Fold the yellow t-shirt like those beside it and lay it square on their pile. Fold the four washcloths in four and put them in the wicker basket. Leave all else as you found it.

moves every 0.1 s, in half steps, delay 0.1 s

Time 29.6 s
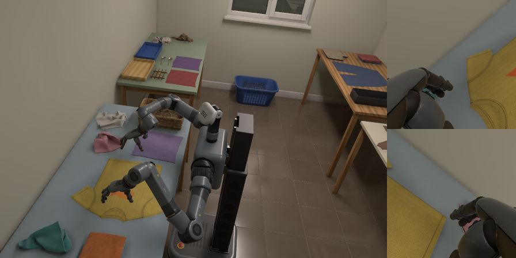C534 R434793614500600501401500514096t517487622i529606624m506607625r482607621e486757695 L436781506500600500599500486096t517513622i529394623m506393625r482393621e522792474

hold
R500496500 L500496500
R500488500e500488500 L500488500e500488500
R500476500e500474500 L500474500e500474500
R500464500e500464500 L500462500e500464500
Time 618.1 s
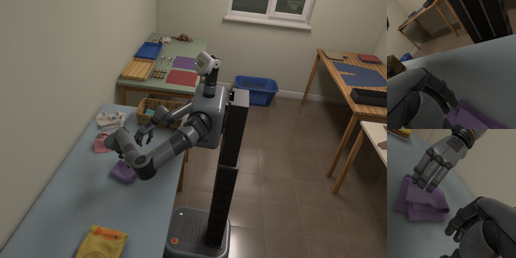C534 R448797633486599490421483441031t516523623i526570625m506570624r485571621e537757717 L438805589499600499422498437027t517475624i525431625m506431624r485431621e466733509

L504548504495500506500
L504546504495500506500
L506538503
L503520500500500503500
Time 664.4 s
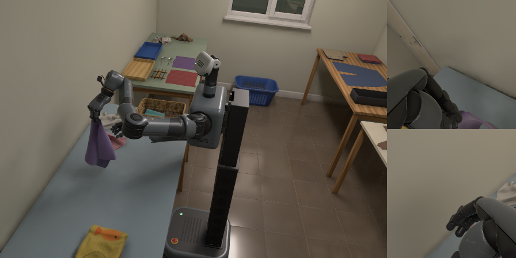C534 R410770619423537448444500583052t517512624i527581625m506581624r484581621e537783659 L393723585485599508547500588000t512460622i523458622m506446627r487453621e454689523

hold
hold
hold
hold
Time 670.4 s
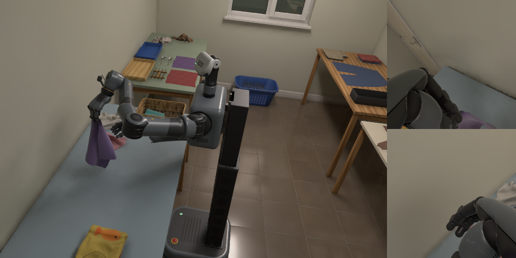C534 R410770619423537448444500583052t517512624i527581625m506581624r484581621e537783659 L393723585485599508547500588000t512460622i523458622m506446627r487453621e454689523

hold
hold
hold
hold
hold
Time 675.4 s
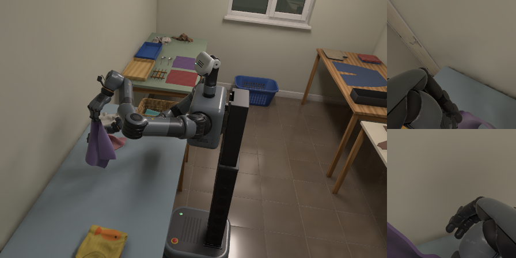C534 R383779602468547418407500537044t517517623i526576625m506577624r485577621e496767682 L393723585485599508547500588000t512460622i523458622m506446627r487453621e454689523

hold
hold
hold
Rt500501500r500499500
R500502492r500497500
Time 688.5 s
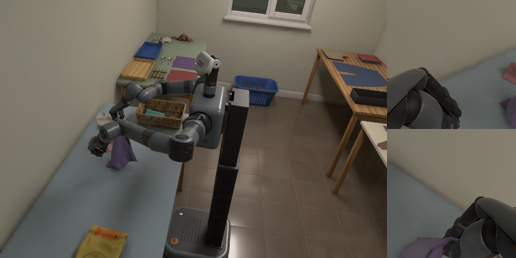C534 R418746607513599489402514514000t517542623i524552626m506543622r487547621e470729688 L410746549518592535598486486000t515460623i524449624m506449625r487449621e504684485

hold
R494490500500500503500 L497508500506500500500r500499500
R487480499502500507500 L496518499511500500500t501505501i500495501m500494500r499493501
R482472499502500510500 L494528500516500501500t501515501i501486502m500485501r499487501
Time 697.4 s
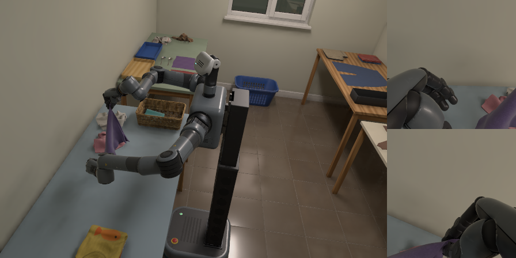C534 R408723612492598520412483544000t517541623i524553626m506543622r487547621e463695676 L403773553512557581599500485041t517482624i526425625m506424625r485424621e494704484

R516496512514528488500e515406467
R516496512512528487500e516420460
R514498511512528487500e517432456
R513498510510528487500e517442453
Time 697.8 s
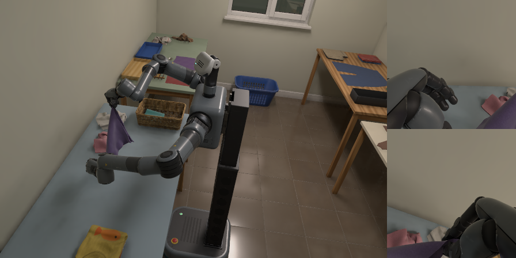C534 R412723615505595531422484560000t517542623i524553626m506543622r487547621e466677668 L403773553512557581599500485041t517482624i526425625m506424625r485424621e494704484

R512498508510528487500e517454453
R512498508510524487500e517462453
R510500510508522488500m500496498e516468454
R509500508507522490500e514474459
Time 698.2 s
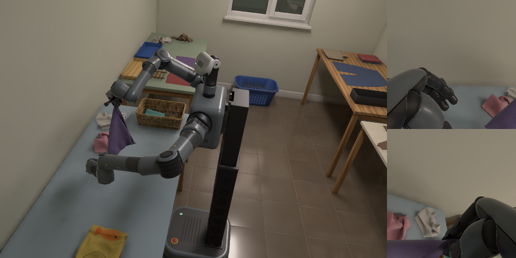C534 R415723617520591535434486574000t517542623i524553626m506543622r487547621e470668659 L403773553512557581599500485041t517482624i526425625m506424625r485424621e494704484

R507500507507520490500e513480460
R506500505505516491500e512486464
R506500503505512494500e512490470
R504498501
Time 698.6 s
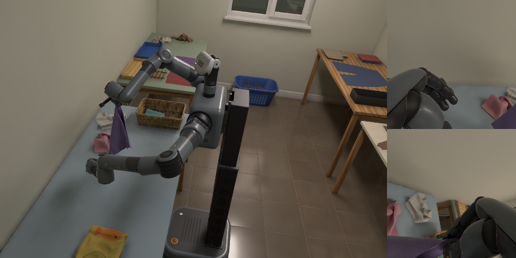C534 R416723619531588536444486582000t517542623i524553626m506542622r487547621e472665651 L403773553512557581599500485041t517482624i526425625m506424625r485424621e494704484

hold
hold
hold
hold
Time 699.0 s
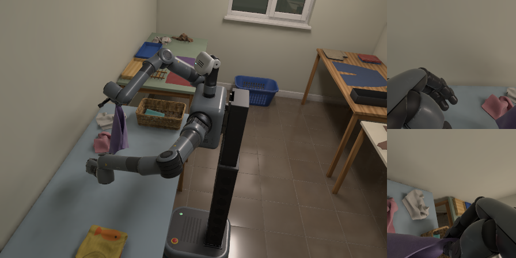C534 R417723619532588536445486582000t517543622i524553626m506542622r487547621e473665650 L404773553512557581599500485041t517482624i526425625m506424625r485424621e494704484

R500500500
hold
hold
hold
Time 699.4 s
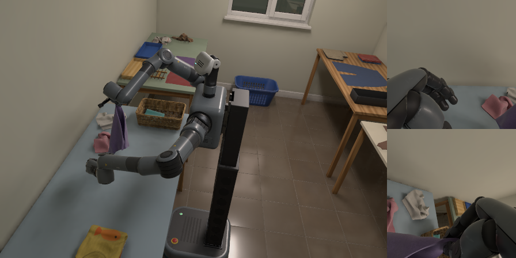C534 R417723619532588537445486582000t517543622i524553626m506542622r487547621e472665650 L403773553512557581599500485041t517482624i526425625m506424625r485424621e494704484

hold
hold
hold
hold
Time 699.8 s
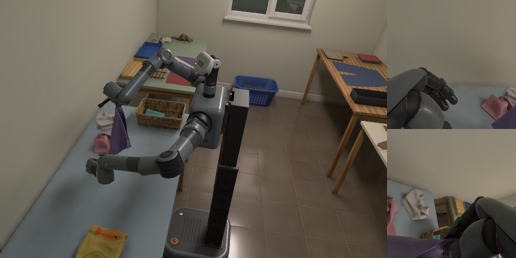C534 R417723619532588536445486582000t517543622i524553626m506542622r487547621e472665650 L403773553512557581599500485041t517482624i526425625m506424625r485424621e494704484

hold
hold
hold
hold
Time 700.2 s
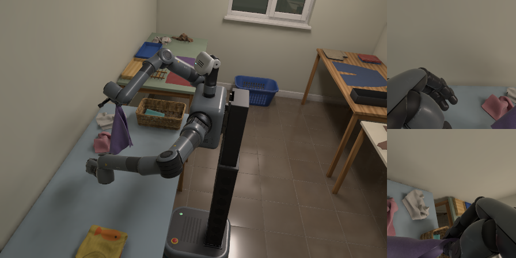C534 R417723619532588536445486582000t517543622i524553626m506542622r487547621e472665650 L403773553512557581599500485041t517482624i526425625m506424625r485424621e494704484

hold
hold
hold
hold
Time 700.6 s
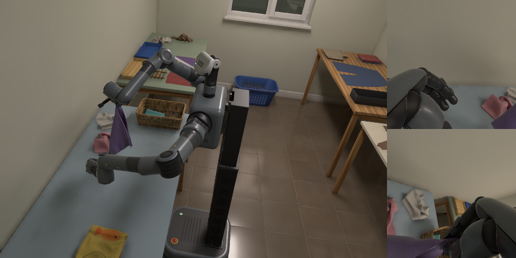C534 R417723619532588536445486582000t517543622i524553626m506542622r487547621e472665650 L403773553512557581599500485041t517482624i526425625m506424625r485424621e494704484

hold
hold
hold
hold
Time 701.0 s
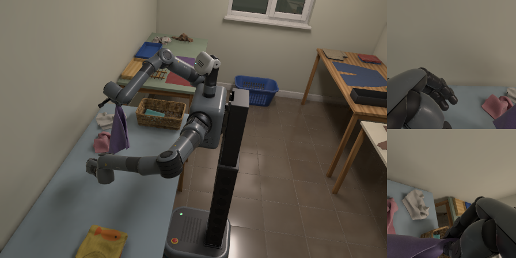C534 R417723619532588536445486582000t517543622i524553626m506542622r487547621e472665650 L403773553512557581599500485041t517482624i526425625m506424625r485424621e494704484

hold
hold
hold
hold
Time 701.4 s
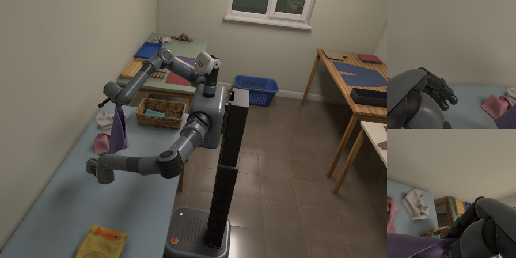C534 R417723619532588536445486582000t517543622i524553626m506542622r487547621e472665650 L403773553512557581599500485041t517482624i526425625m506424625r485424621e494704484

hold
hold
hold
hold
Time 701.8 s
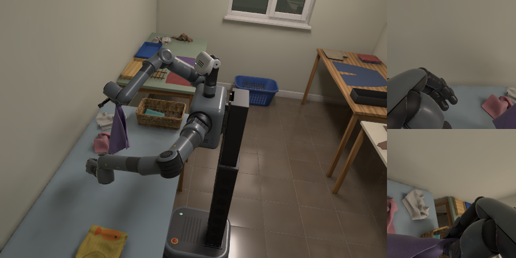C534 R417723619532588536445486582000t517543622i524553626m506542622r487547621e472665650 L403773553512557581599500485041t517482624i526425625m506424625r485424621e494704484

hold
hold
hold
hold
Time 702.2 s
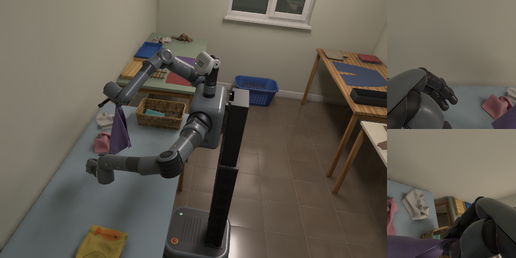C534 R417723619532588536445486582000t517543622i524553626m506542622r487547621e472665650 L403773553512557581599500485041t517482624i526425625m506424625r485424621e494704484

hold
hold
hold
L509500511503500500500t500498500i500502500r500503500
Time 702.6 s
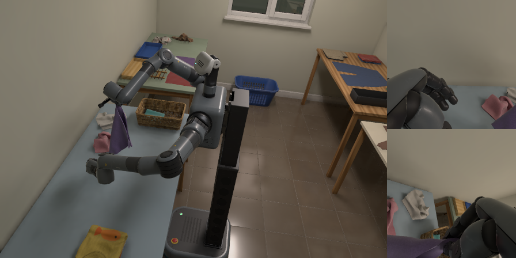C534 R417723619532588536445486582000t517543622i524553626m506542622r487547621e472665650 L403773553512557581599500485041t517482624i526425625m506424625r485424621e494704484

L515502522503498500500t500494499i500504499m500502499e510510495
L522504532503496500500t500498500i500502500m500502500r500502500
L527504539504496498500m500502500
L528504546506496500500i500499500e510514495
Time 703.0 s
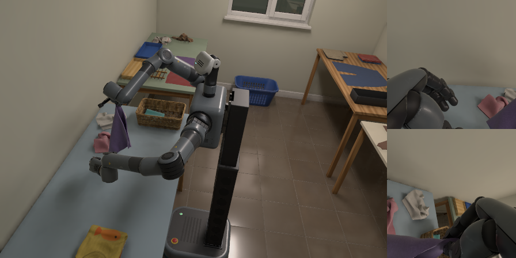C534 R417723619532588536445486582000t517543622i524553626m506542622r487547621e472664650 L408773560511555583599500487036t517479623i526427625m506426624r485427621e496705484

L531506549506496500500e511520494
L532506550506496500500e510518495
L532504550506496500500e506512497
L534506551507496498500e500510500
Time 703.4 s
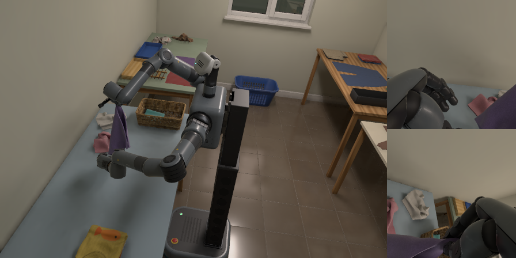C534 R417723619532587537445486582000t517543622i524553626m506542622r487547621e473665650 L414775570509552585599500490037t517480624i526427625m506427624r485427621e498709483

L532506550507496498500e494506500
L528506549506496500500
L525504543504496501500
L524504536503496500500
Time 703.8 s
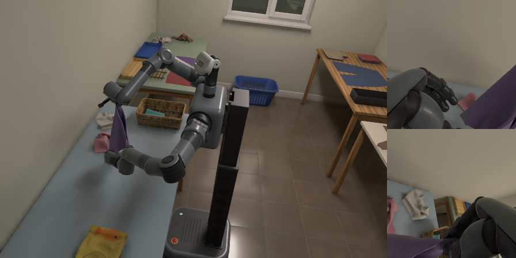C534 R417723619532588537445486582000t517543622i524553626m506542622r487547621e473665650 L420776581506548588600500493037t517480624i526427625m506427624r485427621e496709483

L519502526
L510500515501500499500
hold
hold
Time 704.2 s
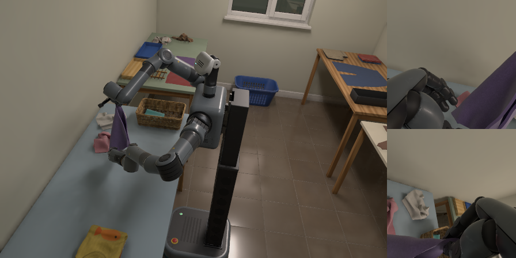C534 R417723619532588536445486582000t517543622i524553626m506542622r487547621e473665650 L423776585506547588600500494037t517480624i526427625m506427624r485427621e494708484

hold
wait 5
L506502503
L512502508
L515502514
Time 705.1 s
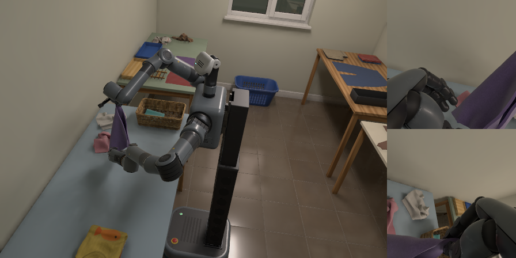C534 R417723619532588536445486582000t517543622i524553626m506542622r487547621e473665650 L423776585506547588600500494037t517480624i526427625m506427624r485427621e494708484

L513502515
L513502518
L513504521500498500500
L509504525
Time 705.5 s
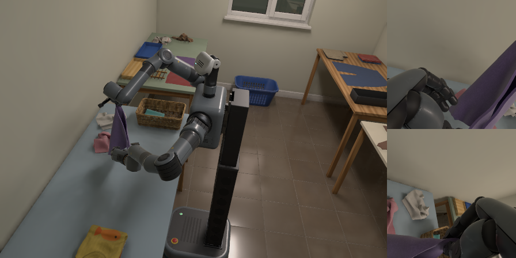C534 R417723619532588536445486582000t517543622i524553626m506542622r487547621e473665650 L426777588505547588600500494037t517480624i526427625m506427624r485427621e492708485

L506504525499500501500
L505504527e473500511
L502506524e472498512
L492504520
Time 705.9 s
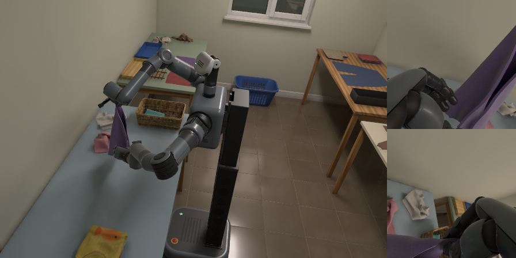C534 R417723619532588537445486582000t517543622i524553626m506542622r487547621e473665650 L427778594505547588600501494037t517480624i526427625m506427624r485427621e487708487

L485502516
L483502515
L489502514
L492502514e479496510
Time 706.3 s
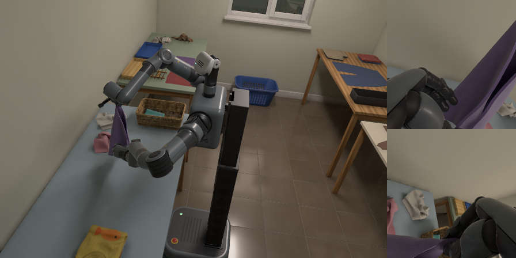C534 R417723619532588537445486582000t517543622i524553626m506542622r487547621e473665650 L425778598505547588600500494037t517480624i526427625m506427624r485427621e482709490

L496502513e482494508
Le489494506
L501500501
hold
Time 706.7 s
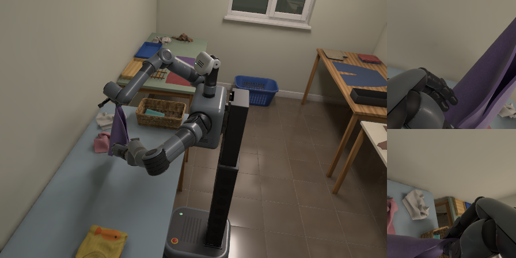C534 R417723619532588536445486582000t517543622i524553626m506542622r487547621e473665650 L424779600505547588600500494037t517480624i526427625m506427624r485427621e480708491

hold
hold
hold
hold
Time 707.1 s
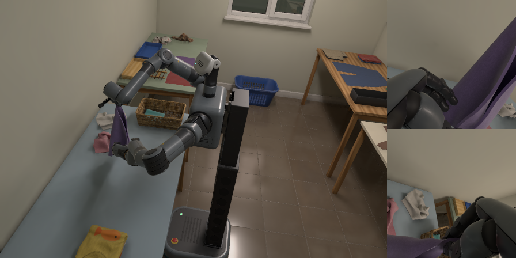C534 R417723619532588536445486582000t517543622i524553626m506542622r487547621e472665650 L424779599505547588600501495037t517480624i526427625m506427624r485427621e480708491

hold
hold
L497500503
L495502506
L493502507
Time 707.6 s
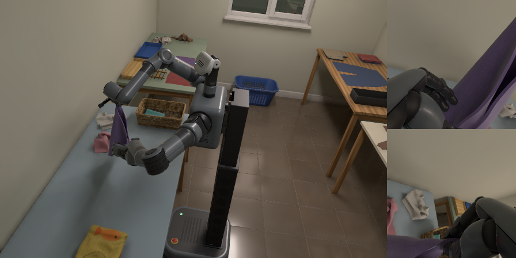C534 R417723619532588537445486582000t517543622i524553626m506542622r487547621e472665650 L423779600505547588600501495037t517480624i526427625m506427624r485427621e479708492

L495502509e486496509
L497502509e486494506
L497502509e485494507
L499502510
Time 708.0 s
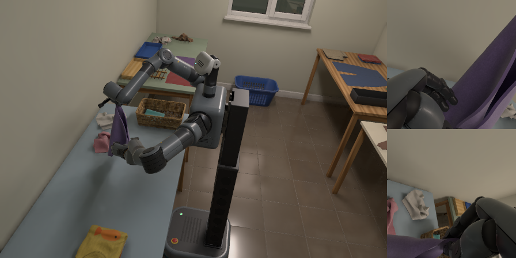C534 R417723619532588537445486582000t517543622i524553626m506542622r487547621e472665650 L422779602505547588600500495037t517480624i526427625m506427624r485427621e476708493

L500500508
L502502504
hold
hold
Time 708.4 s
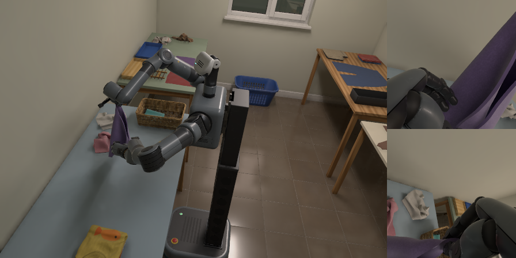C534 R417723619532588536445486582000t517543622i524553626m506542622r487547621e473665650 L422780603505547588600501495037t517480624i526427625m506427624r485427621e475708494

hold
hold
hold
hold
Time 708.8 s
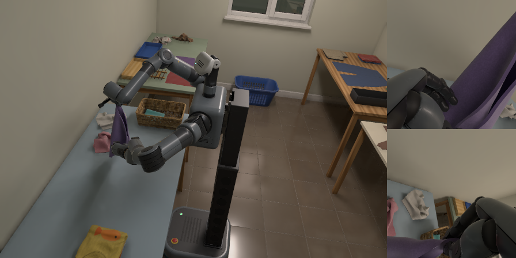C534 R417723619532588536445486582000t517543622i524553626m506542622r487547621e473665650 L422780603505547588600501495037t517480624i526427625m506427624r485427621e475708494

L499498499t500495500i500505500m500505500r500505500
L494496497
L493498499t500495500i500505500m500505500r500505500
L494500503i500502500m500501500r501506500
